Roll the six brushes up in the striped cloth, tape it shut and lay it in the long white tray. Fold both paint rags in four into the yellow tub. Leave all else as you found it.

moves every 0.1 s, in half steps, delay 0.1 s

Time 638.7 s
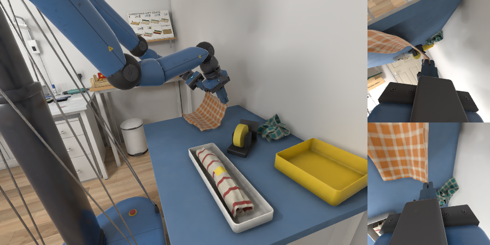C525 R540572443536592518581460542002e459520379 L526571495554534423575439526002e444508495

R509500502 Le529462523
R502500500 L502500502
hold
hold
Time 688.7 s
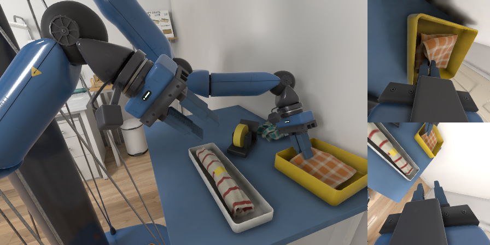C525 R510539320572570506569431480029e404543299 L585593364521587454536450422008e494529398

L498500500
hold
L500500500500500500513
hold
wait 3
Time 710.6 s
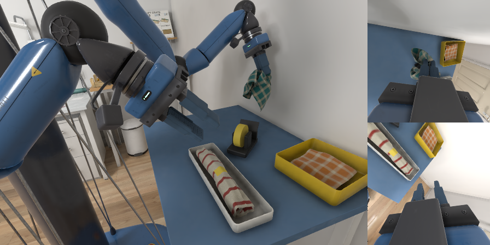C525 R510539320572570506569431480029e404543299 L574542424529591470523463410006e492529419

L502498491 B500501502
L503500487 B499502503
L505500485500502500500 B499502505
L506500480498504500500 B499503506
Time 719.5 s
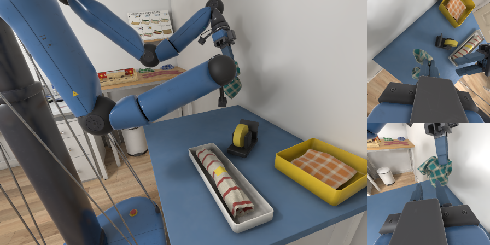C525 R531539424514526596597477492035e446541354 L547534444522591464444482419006e463517460

hold
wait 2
R499504515500498500497
R498506529500498500494
R499506535
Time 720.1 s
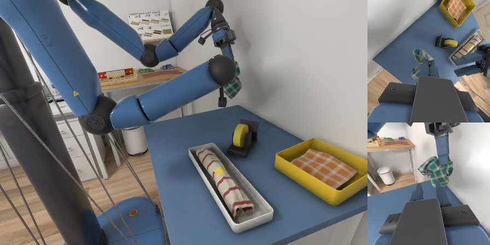C525 R531539426513526596597477493035e447541354 L547534444522591464444482419006e463517460

R499506533500502500494
R498506529
R499506527
R501504524
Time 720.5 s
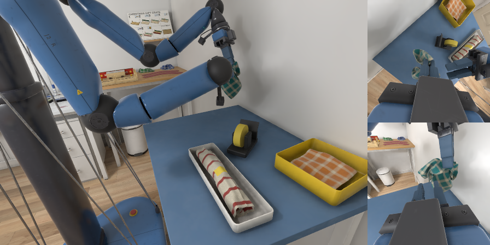C525 R531541433514526596597477493027e447541356 L547534444522591464444482419006e463517460

R500504522
R502504522
R502504520
R502504520
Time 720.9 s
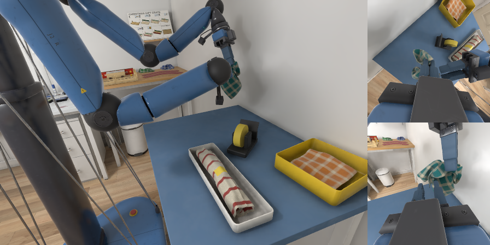C525 R531542438514526596597477492027e448540357 L547534444522591464444482419006e463517460

R502504518
R501504516
R503504514
R502502508
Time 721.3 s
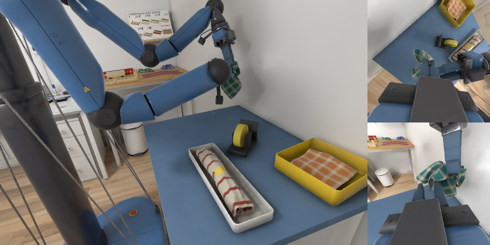C525 R532543442514526596597477493027e449540359 L547534444522591464444482419006e463517460

hold
R500498500
hold
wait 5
R498500502
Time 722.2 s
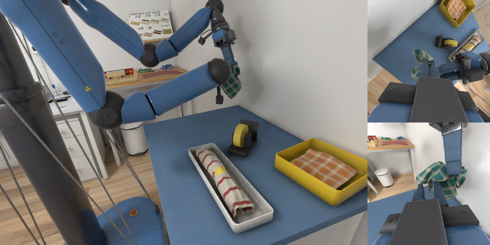C525 R532543443514526596597477492027e450540359 L547534444522591464444482419006e463517460

R499500504500500500473
R501500504
hold
R500500500
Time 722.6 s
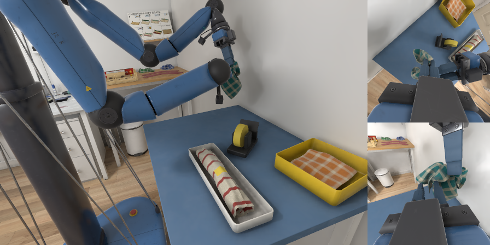C525 R532543443514526596597477492026e450540359 L547534444522591464444482419006e463517460

hold
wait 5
L500500500500500500528
hold
hold
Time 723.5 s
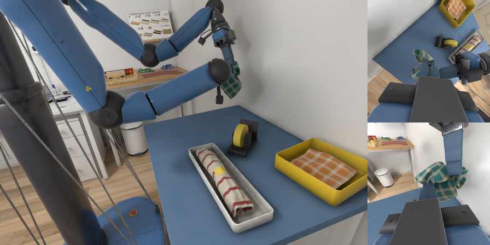C525 R532543443514526596597477492002e450540359 L547534444522591464444482419006e463517460

L498498500
hold
hold
hold
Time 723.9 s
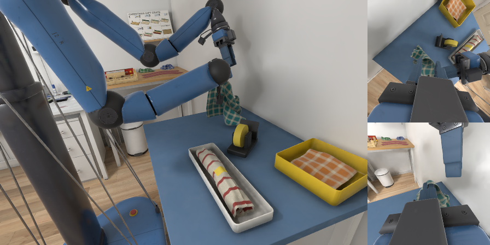C525 R532543443514526596597477492002e450540359 L547534444522591464444482419034e463518460

hold
L498496502498496500475
L498486509494492499500
L497480515492490500483
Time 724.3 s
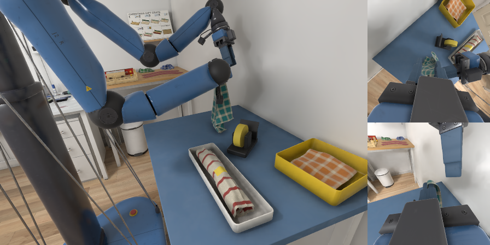C525 R532543443514526596597477492002e450540359 L547534445522591464445481419034e463518460

L495480517492488500500
L495482517492488500493
L496486519490490500500
L494488522490490500508
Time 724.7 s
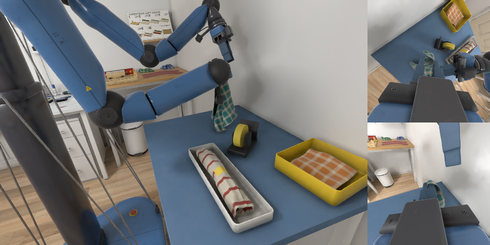C525 R532543443514526596597477492002e450540359 L546530448526588460452476416025e462518463

L494490522492488500500
L493494524490484502500
L491496526487480505500
L488498531487478505500
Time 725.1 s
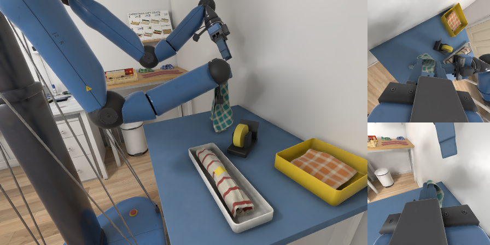C525 R532543443514526596597477492002e450540359 L545528453530585456461469413033e460520466

L484500534487476507500
L479500537486476509500
L477500539485476507500
L476502542485474507500
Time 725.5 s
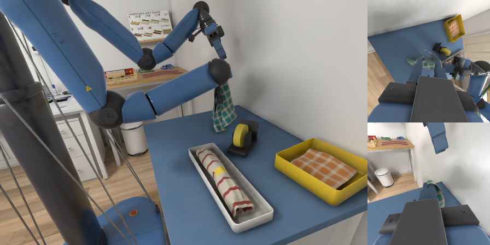C525 R532543443514526596597477492002e450540359 L541527461534582453478458412033e456522470

L473502540485474507500
R500494500495500495500 L473502540486476509497
R502486500487502488500 L475500538486476509497
R502478500482504483500 L474502534485476507500
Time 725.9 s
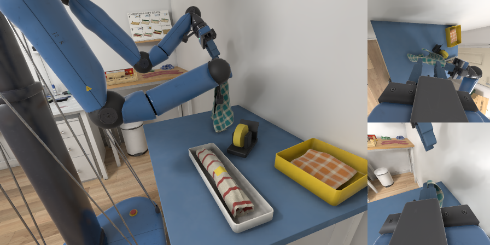C525 R532543443514527595597475493002e450540359 L535528470539578451498447415033e450525475

R502476500482504481500 L475502529487476507500
R502476500482504481500 L478502523485474507500
R502476500480504482500 L481502516483476508500
R502478500480502482500 L482504512484478509500
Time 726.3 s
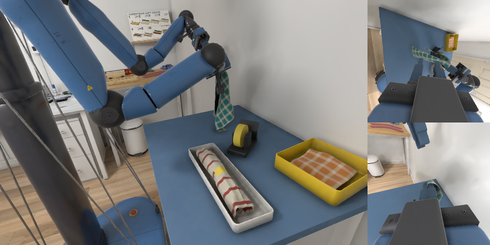C525 R533538443521537590592462494002e450540360 L530528476544575450518438423030e444529477

R502478500482502481500 L484504511482478510500
R504476497482504481500 L484504509481478508500
R504476499482504481500 L484504509481480508500
R502476500482504481500 L483506508479480508500
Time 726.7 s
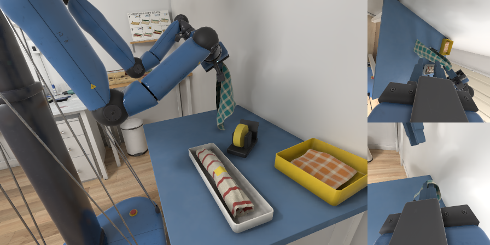C525 R534533443529547583586448499002e451539362 L526529479548571448534430437030e439531477

R502476500480504482500 L483508508479478508500
R504476497480504482500 L483506508481478508500
R504476497482502481500 L483508506482480510500
R502476498482502481500 L483508508482480510500
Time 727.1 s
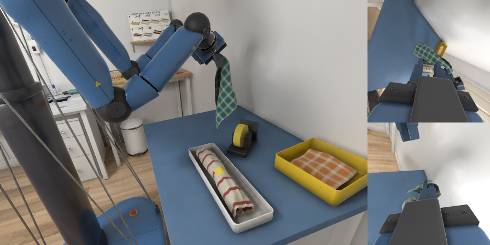C525 R534528443539554575577437505002e452538365 L523531481552566446548425455030e434534476

R502474500480504482500 L485508505481480508500
R504474499480504482500 L485510505481480508500
R504474499482504481500 L483512506479478508500
R504474497482504481500 L484510503479478508500
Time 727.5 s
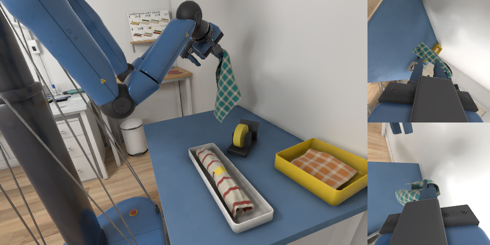C525 R535522442549558565568428514002e454537369 L519533482557561445559423475030e429536475

R504474497482504481500 L484510501481480508500
R502474498482504483500 L484512501481480508500
R502474498480504482500 L486514501481478508500
R504474499480504482500 L485514499482478510500
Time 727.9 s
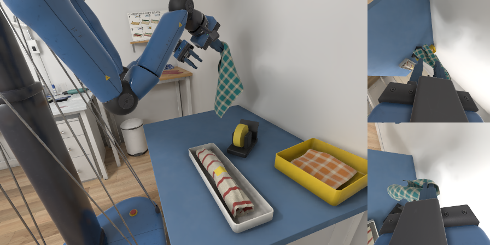C525 R536517442559559556558421522002e455536373 L516536483562556446566425497030e422539472

R504474499482502481500 L485512499480480510500
R502478498487502486500 L487510498485484507500
R500488498493502493500
hold
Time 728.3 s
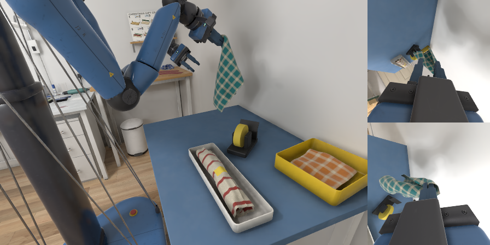C525 R536511442567557547548418532002e455535377 L513539483567553448570430518030e417541468

hold
hold
L500500500
R500500500
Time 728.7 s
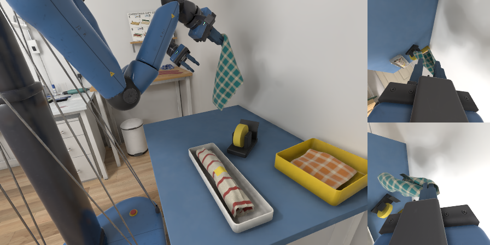C525 R537511441568557545547418532002e455535377 L512539482567553448570431518030e416541468

hold
hold
hold
hold
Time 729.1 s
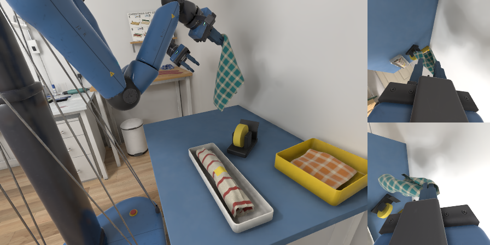C525 R537511442568557546547418532002e455535377 L512539483567553448570431518030e416541468

hold
hold
hold
hold
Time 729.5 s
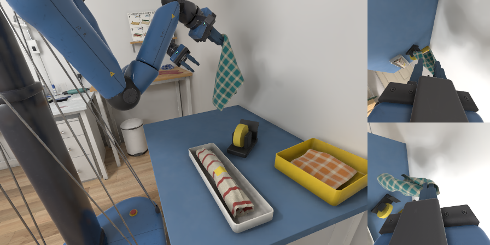C525 R537511442568557546547418532002e455535377 L512539483567553448570431518030e416541468

hold
hold
hold
hold
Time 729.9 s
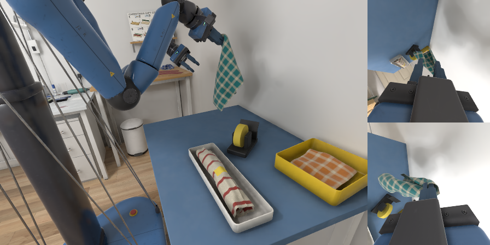C525 R537511441568557546547418532002e455535377 L512539483567553448570431518030e416541468

hold
hold
hold
hold
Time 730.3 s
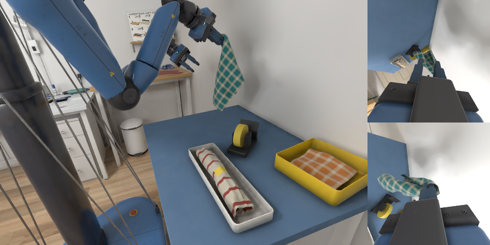C525 R537511442568557546547418532002e455535377 L512539483567553448570431518030e416541468

hold
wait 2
L505512495486498501500
L508524490474494501500
L512528489470494502500
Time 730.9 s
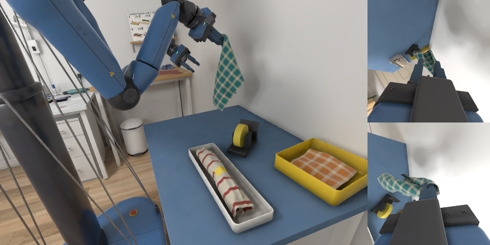C525 R537511441568557546547418532002e455534377 L513540482567551446570432522030e416541468

L512526489470494502500
L514522487470494502500
L515522485470494502500
L515522483470494502500
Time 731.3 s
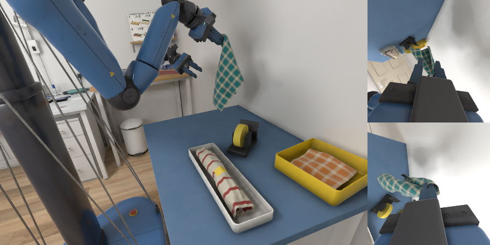C525 R537511442568557546547418532002e455535377 L516546479569539439569440540030e415541467

L515522483470494502500
L517520482470494502500
L519520482470494502500
L518518480472494502500
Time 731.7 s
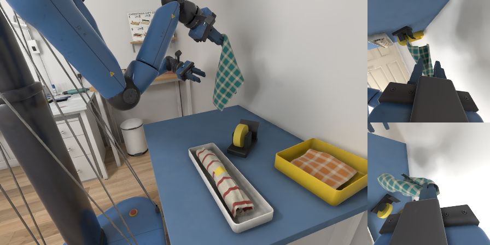C525 R537511441568557546547418532002e455535377 L520551476571525434568453556030e414541466

L518516480472494502500
L518516480472496502500
L520516480474498501500
L522514477477498499500
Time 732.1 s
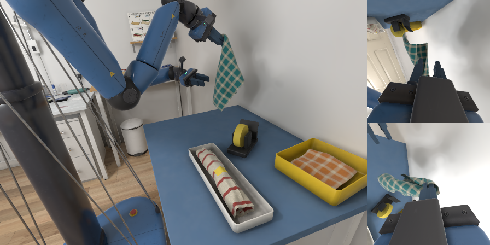C525 R537511441568557546547418532002e455535377 L524555471574511433566468568030e415541465

L524514477479500498500
L523514475480502500500
L525514472480500500500
L526512468482500500500
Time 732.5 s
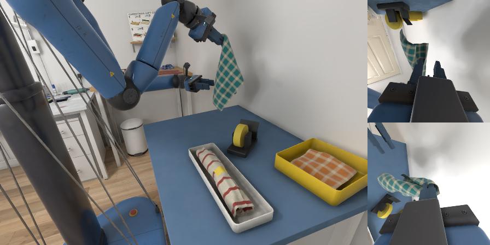C525 R537511442568557546547418532002e455534377 L529558466574498432566480572030e419540466

L526510468482500500500
L528510468480500500500
L530510465480502500500
L532510465482502500500
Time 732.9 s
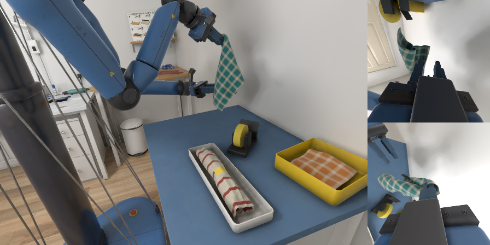C525 R537511441568557546547418532002e455535377 L535561459573488433566491574030e425539467

L530508467482500500500
L516504480
L505502493
hold
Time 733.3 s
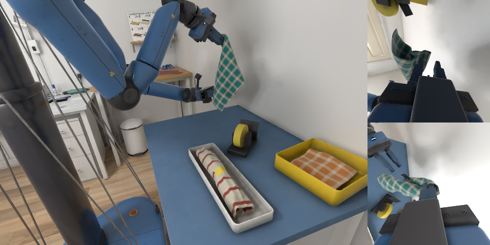C525 R537511441568557546547418532002e455535377 L541563452573479435567500575030e432536467

L498498500
hold
R500500500 L500500500
L507498494
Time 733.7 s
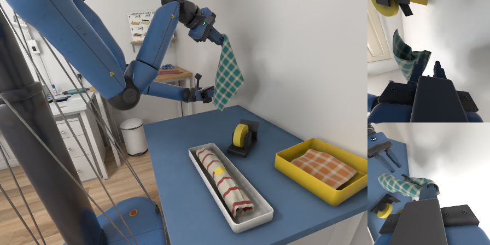C525 R536511442568557546547418532002e455535377 L541562452573479435566500575030e432536467

L514496487
L515496485
L516496487498500500497
L518496486
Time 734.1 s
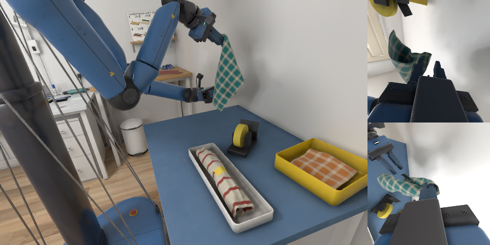C525 R537511442568557546547418532002e455535377 L544562450573479435567500575030e434536466

L515496485
L515494485
L516496487502500500496
L516496487
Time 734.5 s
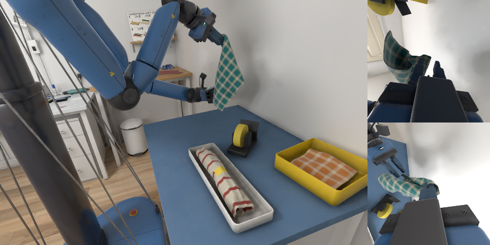C525 R537511442568557546547418532002e455535377 L547561447573479435567500575027e438534466

L514496487500500500500
L509498492
L504498497
hold
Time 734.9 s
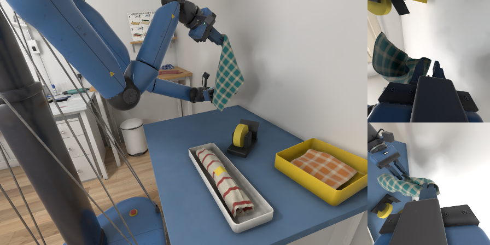C525 R537511442568557546547418532002e455535377 L550561444573479435567500575026e441533465

L498500500500500500474
hold
L500500500
hold
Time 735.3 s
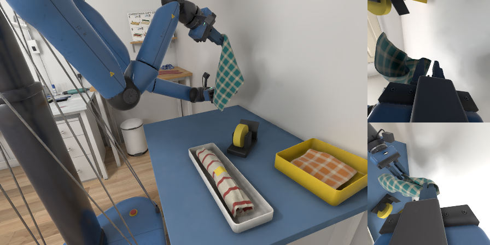C525 R537511442568557546547418532002e455535377 L550561444573479435567500575016e441533465

hold
hold
hold
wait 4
R496500499510506508500 L493496506506498499500
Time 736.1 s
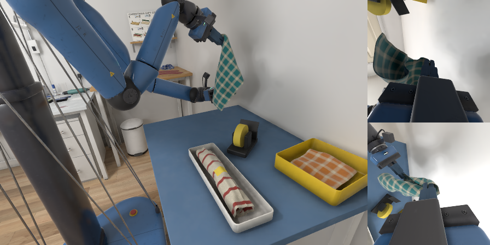C525 R537511442568557546547418532002e455535377 L551561444573479435567500575002e441533465

R491500498517514515500 L486494513512496500500
R489498498518516517500 L483494516516496499500
R487498498518516517500 L483492516516496499500
R489500498520516518500 L485492515514494499500
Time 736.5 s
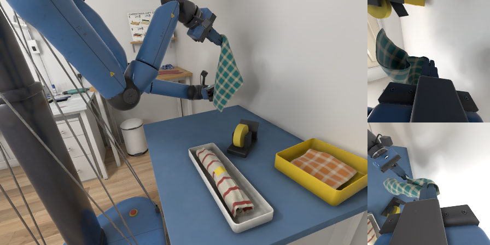C525 R535511441567559546557420520002e456534377 L548560446574484435565494576002e435536465

R489500496520516518500 L484492513514494497500
R489500496518516519500 L484494513516496497500
R489500498518516517500 L485494515516496499500
R491498498520516516500 L485492515516496499500
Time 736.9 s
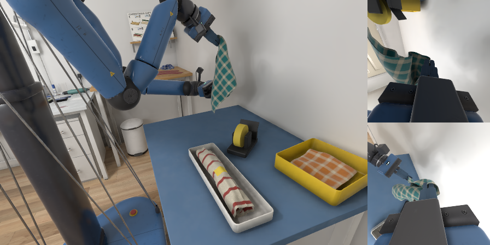C525 R533511441564561547569428501002e456534377 L545558450577491436562484577002e428538464

R489500496520516518500 L482490514516496499500
R489500496520516518500 L482492514514494499500
R489500498518516519500 L483492516514494497500
R491500498518516517500 L483492516516496497500
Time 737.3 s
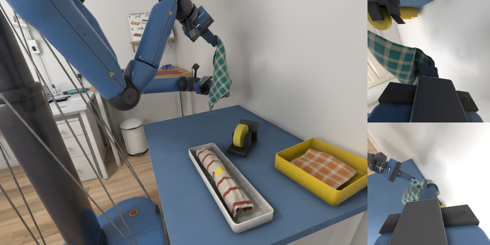C525 R530511440561563548577439481002e455535376 L541557453579498439559475577002e421540463

R491498498520516516500 L485490515516496499500
R491500496520516518500 L482492514514494499500
R489500496518516519500 L482490514514494499500
R489500498518516519500 L482490514516496499500
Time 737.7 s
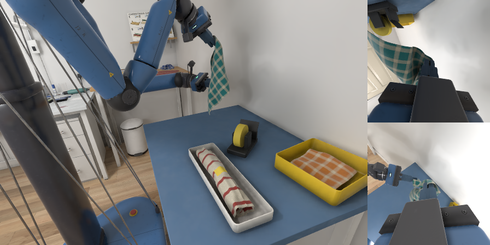C525 R528511439559564550581454463002e455535376 L537555457581504442556465575002e416542461

R489500498520516518500 L482490514516496499500
R489500498520516518500 L480492514516496499500
R489500498518514519500 L481492516516498501500
R489502496519512521500 L481492516517498503500
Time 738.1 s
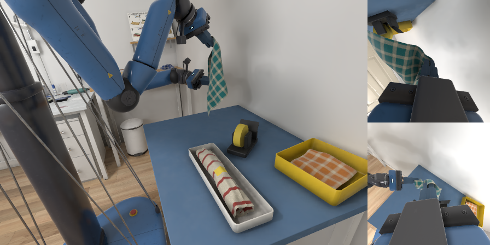C525 R526511439556564552581473448002e455535375 L533553460583511446553455572002e411542460

R489504496519512521500 L481492516517498503500
R489506496519512521500 L481490516518498500500
R489506496519512521500 L478490515518498500500
R491506496519512521500 L478490515516498501500
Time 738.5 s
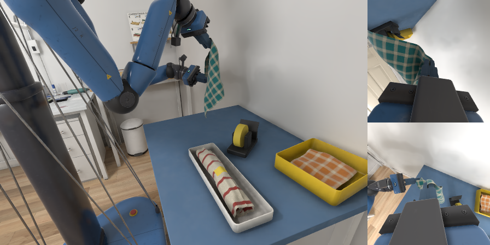C525 R524512438551565556578494438002e455536373 L529551464584519449553447566002e408543459

R491506496519512521500 L479490517516496501500
R489508496519512521500 L478490515519496502500
R489510496519512521500 L478488515519498502500
R491508496519512521500 L479488517516498501500
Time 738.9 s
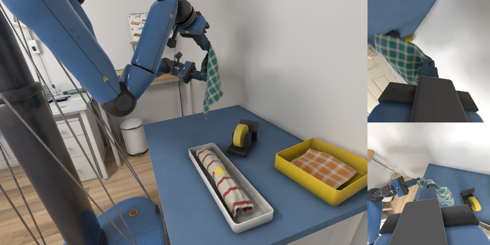C525 R522514437546565561571515431002e453537370 L524549467585527454552439560002e404543457

R491508496519512521500 L478490515516498501500
R491510498519514521500 L478490515516498501500
R491508498517512521500 L480490514516498501500
R493504497511506512500 L487494509511498502500
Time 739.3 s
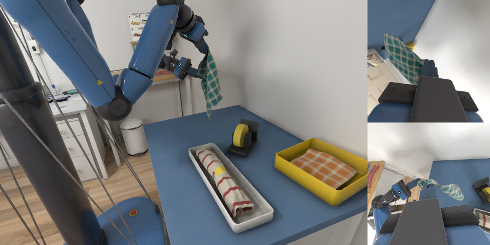C525 R520516437542563566559536428002e451538367 L519547471585533460551432552002e401543456

R498502498
hold
R500500502500500500500
hold
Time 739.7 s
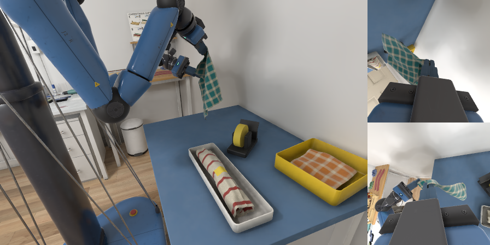C525 R519517436540562568555543428002e450539366 L517546472585536462552430549002e400543455

R500498500
hold
hold
hold
